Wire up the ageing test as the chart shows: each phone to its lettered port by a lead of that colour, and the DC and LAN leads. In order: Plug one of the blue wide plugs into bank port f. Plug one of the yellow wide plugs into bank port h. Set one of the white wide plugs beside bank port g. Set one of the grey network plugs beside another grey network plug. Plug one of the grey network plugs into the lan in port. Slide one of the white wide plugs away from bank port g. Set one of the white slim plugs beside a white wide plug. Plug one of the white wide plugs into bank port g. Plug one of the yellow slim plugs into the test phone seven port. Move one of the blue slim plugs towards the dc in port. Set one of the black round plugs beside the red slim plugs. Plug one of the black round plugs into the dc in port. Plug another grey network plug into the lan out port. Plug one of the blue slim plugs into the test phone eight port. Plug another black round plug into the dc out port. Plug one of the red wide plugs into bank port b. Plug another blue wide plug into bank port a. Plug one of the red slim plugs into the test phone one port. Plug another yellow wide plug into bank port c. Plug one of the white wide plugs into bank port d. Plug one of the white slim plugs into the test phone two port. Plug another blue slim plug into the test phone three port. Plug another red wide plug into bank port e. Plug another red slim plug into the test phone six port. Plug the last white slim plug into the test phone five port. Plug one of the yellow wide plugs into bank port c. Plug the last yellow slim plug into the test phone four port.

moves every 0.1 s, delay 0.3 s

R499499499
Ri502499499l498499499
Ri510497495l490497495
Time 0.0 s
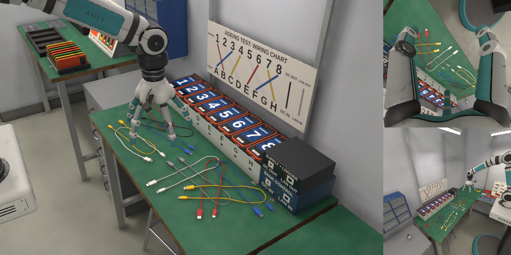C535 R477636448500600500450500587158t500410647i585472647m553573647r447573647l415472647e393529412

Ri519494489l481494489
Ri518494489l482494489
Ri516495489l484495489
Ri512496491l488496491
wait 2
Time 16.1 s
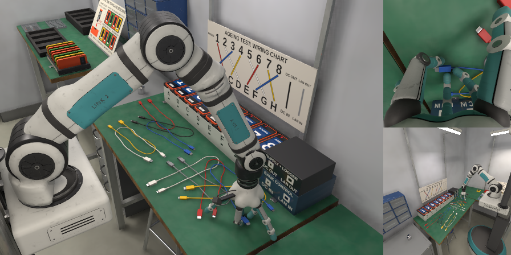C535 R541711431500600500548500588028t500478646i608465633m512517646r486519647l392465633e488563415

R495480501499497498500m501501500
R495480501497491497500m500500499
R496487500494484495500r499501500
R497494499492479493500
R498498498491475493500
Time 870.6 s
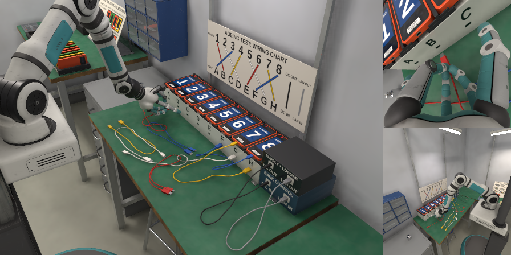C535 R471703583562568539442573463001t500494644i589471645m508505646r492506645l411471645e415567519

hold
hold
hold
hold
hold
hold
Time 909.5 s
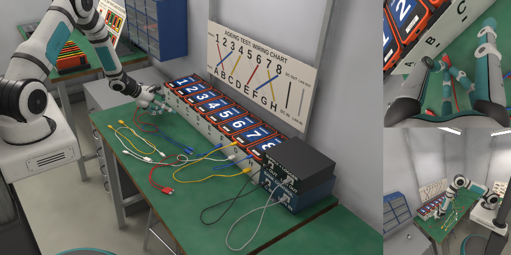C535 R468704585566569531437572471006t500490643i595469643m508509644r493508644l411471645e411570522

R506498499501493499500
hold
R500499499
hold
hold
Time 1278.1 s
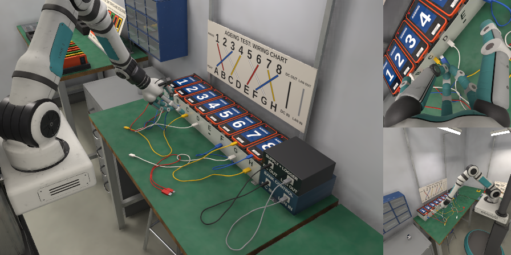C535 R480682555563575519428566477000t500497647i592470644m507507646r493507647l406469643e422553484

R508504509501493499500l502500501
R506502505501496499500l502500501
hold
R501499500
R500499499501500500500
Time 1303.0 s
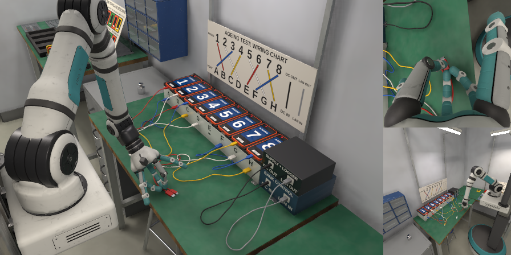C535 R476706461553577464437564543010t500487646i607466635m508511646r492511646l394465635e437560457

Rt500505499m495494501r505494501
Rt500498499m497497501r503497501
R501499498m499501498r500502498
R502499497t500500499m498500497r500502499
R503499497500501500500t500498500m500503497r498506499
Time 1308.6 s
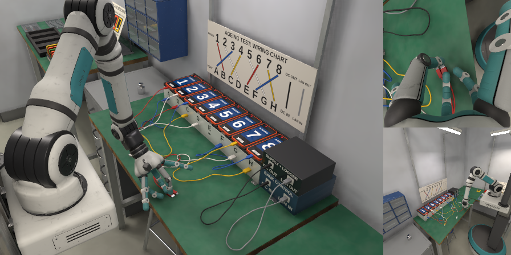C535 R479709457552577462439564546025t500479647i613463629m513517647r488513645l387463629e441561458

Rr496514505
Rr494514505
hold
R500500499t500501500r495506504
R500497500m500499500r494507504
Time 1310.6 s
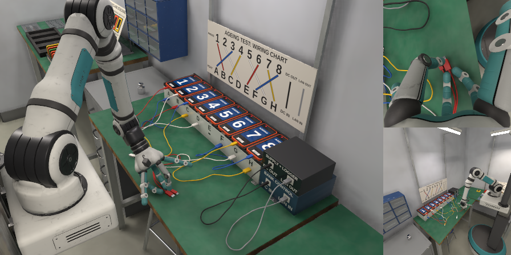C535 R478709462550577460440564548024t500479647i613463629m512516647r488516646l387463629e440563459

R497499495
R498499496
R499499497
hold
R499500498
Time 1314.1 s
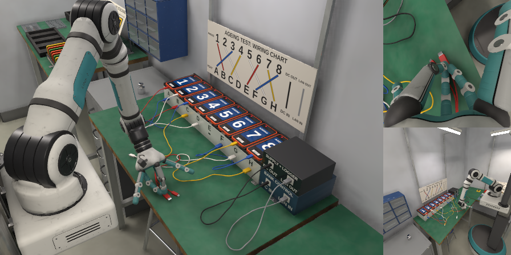C535 R476711462540577449453564560000t500491649i613463629m506503649r493503649l388464630e443567461

R500487499t500514491i494502505m492491494r510491494l505502505
R500488499i494502505l506502505
R500492499i494502505l506502505
Rt500503497i494502505m496499499r504500499
Ri498501502m496499499r504500499l497499497
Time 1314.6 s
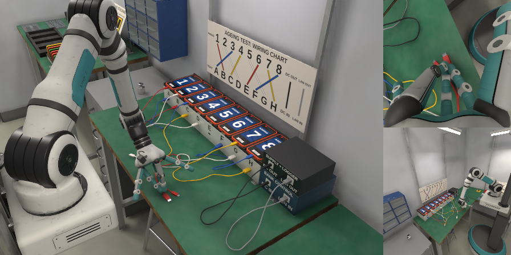C535 R476707461540577449453564560000t500493650i609465632m505503650r494503650l390464632e442564459

Ri503499498m496498498l492497493
Rt500505497i505498496m495496497r505497497l491497492
Rt500506497i503499497r506497497
Ri502499498l495498495
Rm495496497r506497497l496499497
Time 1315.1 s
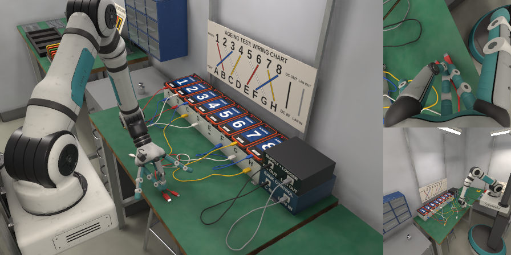C535 R476706461540577449453564560000t500492648i607465635m506504650r493504651l396466637e442562458

Ri503499497
Ri502499498
hold
hold
Rr505497497
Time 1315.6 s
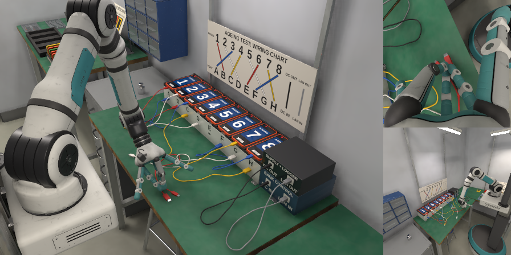C535 R476706461540577449453564560000t500493648i607465635m506504650r493504650l392465634e442562458

hold
hold
Rt500505497r505496498
hold
hold
Rl501500500
Ri502500498
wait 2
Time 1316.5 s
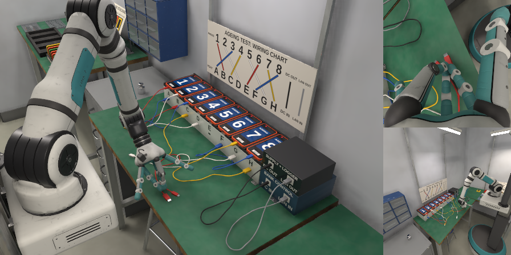C535 R476706461540577449453564560000t500493648i606465635m506504650r493504650l391465633e442562458

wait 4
Rm496496497
hold
hold
hold
Rl496499497
hold
R500500499
R499503499500501500500
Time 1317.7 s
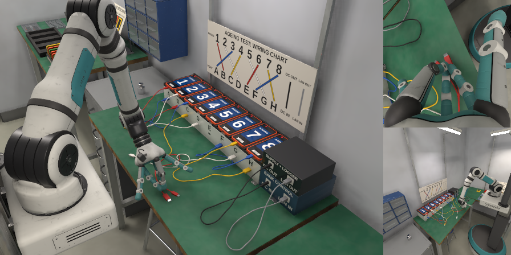C535 R476706461540577449453564560000t500493648i604467637m506504650r493504650l396466637e442562458

R499505500500502500500
R499507500500502500500
R499508501
R499507501
R499505500i504499497m495495497
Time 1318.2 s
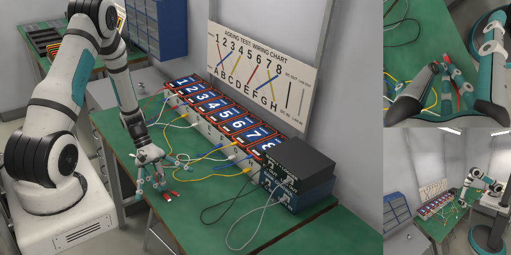C535 R475707461539576448454565561000t500493648i604467637m506504650r493504650l393465634e442564459

R500501498t500502498i507497494m497498498r503499498l498499498
Rt500500498i506498495m498500497r502501497l496499496
R501498497t500496499i507498494m502505498r499505497
R501498497500501500500t500499499i504499496m501504499r499505499
R501497497t500496500m501504498r499505498l495498495
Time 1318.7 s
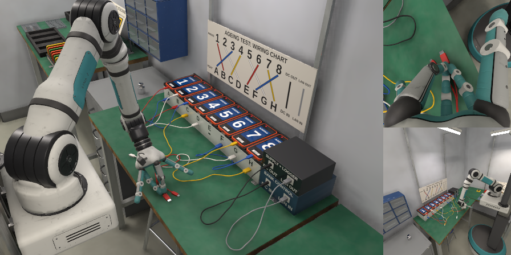C535 R475710462538576448454565561000t500493648i606466635m506504650r493504650l392465634e442567461

R501497498t500499500i502499498m500501499r500502499l495498495
R501498498t500496500m501503499r499503499
R501498497t500498500i504499496m501502500l498499498
Rt500495500i502499498m502505500r498504500l498499498
R500498498t500493500m504506500r496506500
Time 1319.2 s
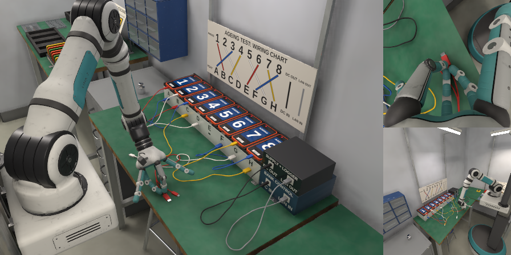C535 R476710461538576448455565561006t500489646i610464632m508508647r492508647l391465633e443566460

Rt500493500m504507500r496506500l496499496
hold
hold
hold
hold
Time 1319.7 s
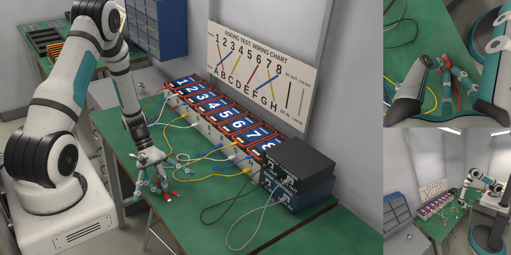C535 R476709461538576448455565561021t500481646i613463629m511514647r489514646l392465633e443565460

R501501497501502500500m499499500r501500500
R502502496501504500500t500501500r501499500
R503502495500504500500t500503499i499500501m498497499r502498499
R502502496500503500500t500501500m499499500r501499500
R501502496500502500500m499499500
Rt500503499i499501501m498498499r502498499l497499497
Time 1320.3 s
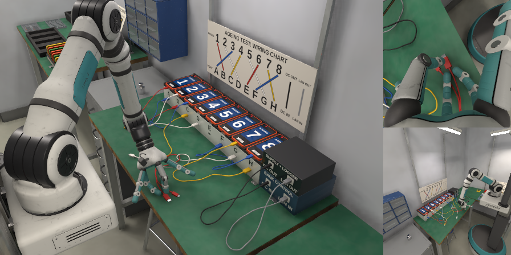C535 R477710460536577447456564563025t500480646i613463629m512517647r488516647l392465633e444566460

R500502497t500506497i495502505m497496498r503496498l501500501
R500503498t500504498i493502506m498497498r502497498l504501503
R499502499t500504498i494502505m498497498r502498498l505502504
R499502499t500501500i494502505m499500500r501500500l505502504
R499502499t500502499i494502505m499499499r501500500l506502504
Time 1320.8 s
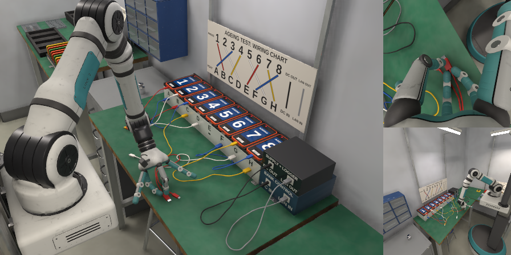C535 R477711459535577446458564565016t500484645i611464631m509513645r490512645l392465634e445566460

R498502500t500499500i494502505m500501500r501502501
R498503500t500501500i497501502m499500500r502501501
Rt500501500r502502501l504501502
Rm499501501l505502503
Rt500500501i502500499m500502502r501504502l505502503
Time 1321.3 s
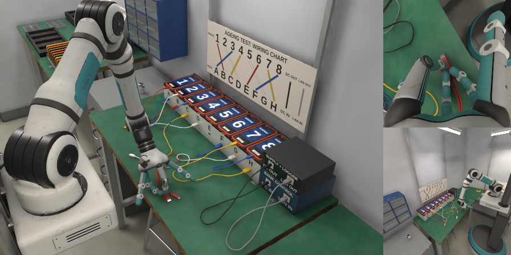C535 R477712460535577446459564565008t500487643i602467639m508509643r491508643l401468640e445567461

Rt500501500m499501501r502503501l504501502
Rr503503501l503501501
Rt500502499m498501500r503502500l503501501
Rt500502499l503501501
Rm499501500
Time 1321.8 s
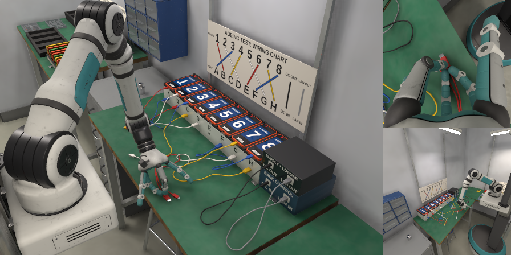C535 R477712460535577446459564565006t500488644i598468641m507507643r491506643l407470643e445568461

hold
hold
hold
hold
hold
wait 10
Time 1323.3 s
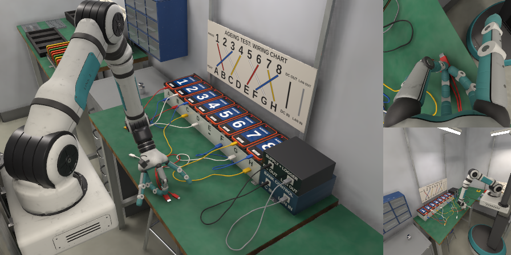C535 R477712460535577446459564565004t500490643i600468640m507507643r491505643l411471645e445568461

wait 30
R500499498
R500497497
R500494497
R500492497m498500500
R501490498r502501500
R501489497
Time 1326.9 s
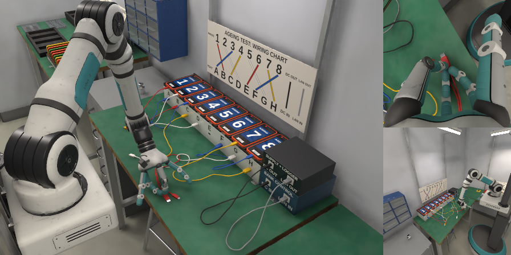C535 R477712460535577446459564565004t500490643i600468640m507508643r492506643l411471645e445567461

R501489497
R501491497
hold
R500498499
hold
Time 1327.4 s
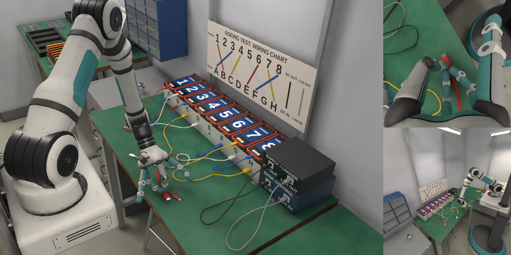C535 R477707459535577446458564564005t500490643i600468640m507509644r492507643l411471645e445563458

hold
hold
hold
hold
hold
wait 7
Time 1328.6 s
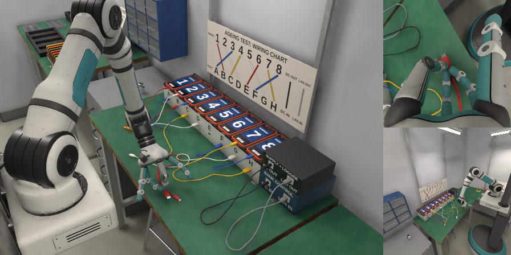C535 R477706459535577446458564564005t500490643i600468640m507509644r492507643l411471645e445563458

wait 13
R500495500500499500500
R500491503500497500500
R500486508500492500500
R501483513500488499500
R502483520500483499500
R502485527500479500500
R501487532500477500500
R502487534500475500500
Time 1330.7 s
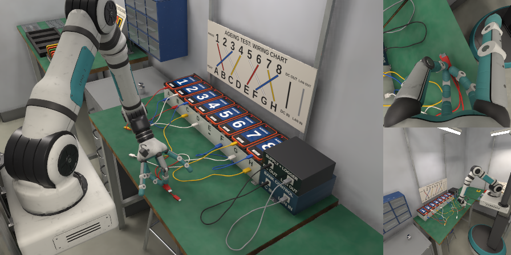C535 R478701463541576450452565559005t500490643i600468640m507509644r492507643l411471645e442559455

R503489533500474500500
R504492533500474500500
R507495534501474499500m498499499
R509497534501473499500
R509498533500472499500m498499499
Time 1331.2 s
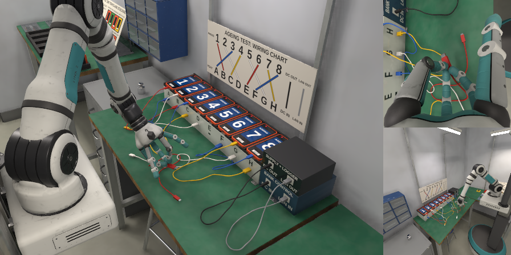C535 R480694481558576471431565533005t500490643i600468640m507509644r492508644l411471645e435555453

R510498533501473499500
R511500533501474500500
R513502532501474500500
R516506529501476499500
R519509527501479499500
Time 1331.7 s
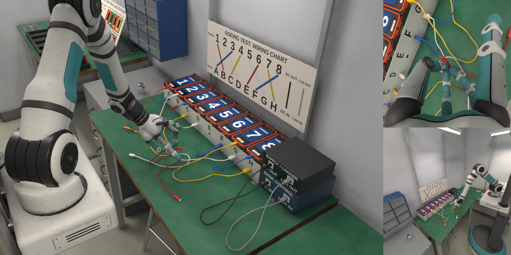C535 R485692501565576503425565496005t500490643i600468640m507508644r492508644l411471645e435554453

R520510525501481499500
R521510523501483499500
R520509518501487500500
R518507514501492500500
R516506511501495500500
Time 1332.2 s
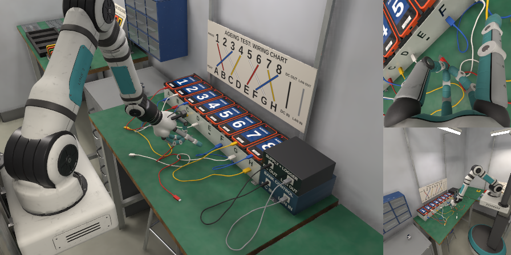C535 R493696518559575530434566465005t500490643i600468640m507507644r492508644l411471645e443558455

R515504509501497500500
R511503505
R507501502501499500500
R503500501
hold
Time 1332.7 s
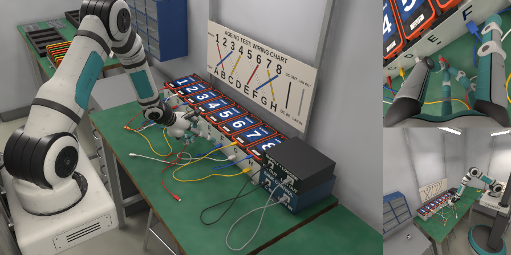C535 R503701527554575539440567456005t500490643i600468640m507508644r492508644l411471645e451564457

hold
hold
hold
hold
hold
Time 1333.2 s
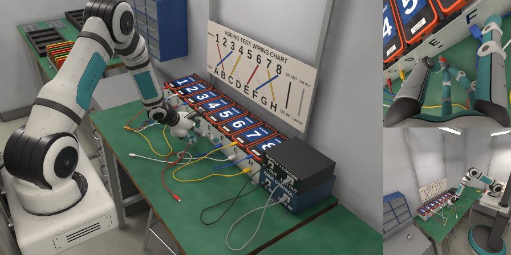C535 R505701528554574540440567456005t500490643i600468640m507508644r492508644l411471645e452565457

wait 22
R495502498
R490505497
R484509497499500501500
R482511497
R484512498499499501500
R489512499499498501500
R493511500
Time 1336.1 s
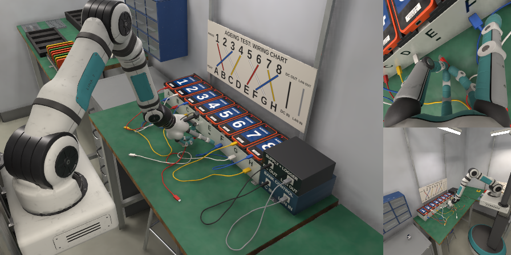C535 R500704527553575539440566455005t500490643i600468640m507507644r492508644l411471645e450566458

R495510500500499501500t500498501m499501500r501501500
R497507499t500500501m498500500r502499500
R499503499500499501500t500499501m499501500r501501500
R500500499t500501500m498501500r502500500
R501498499500498500500t500496503i513495489m501506503r498505503l477492484
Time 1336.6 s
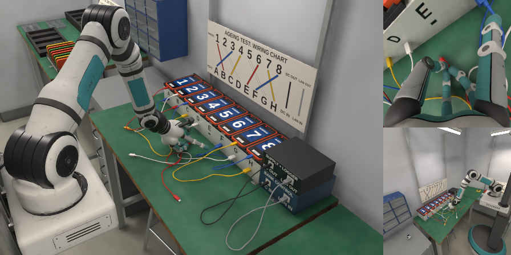C535 R495711527551576539440565453005t500489643i600468640m507507644r492508644l411471645e449570462

R501497499r498506503
R500497499500498500500t500494502i507497494m503509503r496508503l485495490
R500497499500498500500i504499496m503507503r497505502l494498496
R500497499500498500500r498503502l497499498
R500497499500498500500t500496500m504508501r497505501
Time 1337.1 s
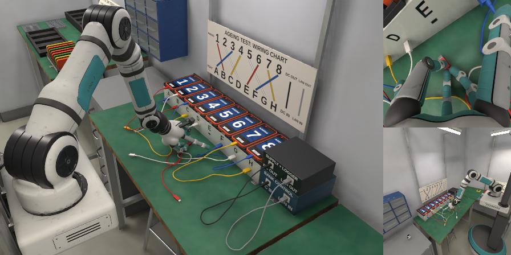C535 R495711528550577540441564452011t500486646i610464632m508510646r492511645l392465633e449570461

R500497499t500498500m504506501r498504501l499500499
R500497499500499500500t500496500m505508500r497504500
R500497498500499500500r498502500
Rm504505501l498499498
Rl497499497
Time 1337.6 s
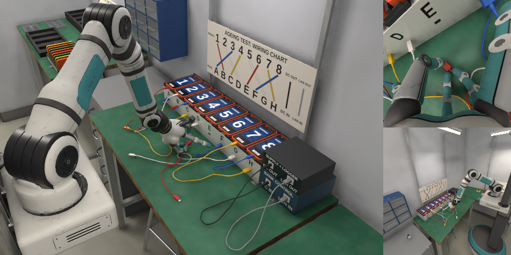C535 R495710528549577542442564449024t500481646i612464629m512517647r488517647l388463630e450569461

Rm502502501
Rm501502501l499500499
Rm501501501l499500499
Rm500501501
hold
Rm500500501
R500499499501499500500r501499500
R500500499501495500500t500501499m499499499r502498499
R500501498500492500500t500505498i496501503m497496498r503496498l501500500
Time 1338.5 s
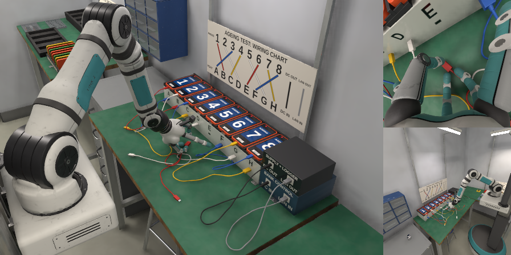C535 R495709528548577542443564449030t500478646i612464629m514520647r487518647l389464631e450569460

R500501497500489500500t500507497i494502505m496495497r504494497l504501504
R501500496500487500500t500504499i494502505m498497499r502497499l506502505
R501500497500491500500t500503499i494502505m498497499r502497499l506502504
R500501499501496500500t500501500i494502505m500499500r501499500l505502504
R499501499t500498503i507498494m501501502r499501502l491497492
